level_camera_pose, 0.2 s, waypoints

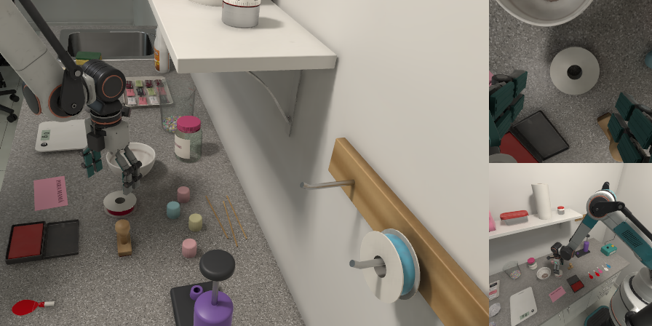R -257 639 814, 0 100 0, 88 0 -47, 104. Camera 738, 5 57 82, 100 -9 0
R436660454500600500588500453104

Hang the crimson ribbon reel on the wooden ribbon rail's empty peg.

R438666455
